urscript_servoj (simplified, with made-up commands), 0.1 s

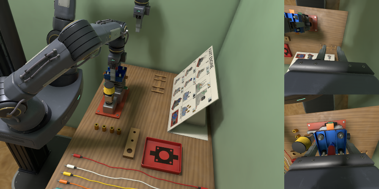R joints -31 57 39 87 -45 72 86, 331 168 990, 0 0 -100, 1 100 0, 88. L joints -2 4 -16 90 -18 81 -12, 389 378 1135, 0 0 -100, 0 100 0, 36. Torso joints 538. Base. Camera 543 -636 1623, -7 73 -68, 98 18 10
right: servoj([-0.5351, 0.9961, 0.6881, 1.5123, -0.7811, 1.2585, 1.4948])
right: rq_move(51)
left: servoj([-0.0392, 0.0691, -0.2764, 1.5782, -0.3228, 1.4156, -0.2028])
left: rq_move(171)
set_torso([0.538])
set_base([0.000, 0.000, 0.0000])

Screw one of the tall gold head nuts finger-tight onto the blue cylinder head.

right: servoj([-0.5337, 0.9971, 0.6867, 1.5159, -0.7819, 1.2551, 1.4957])
right: rq_move(21)
set_base([0.000, 0.000, -0.0002])
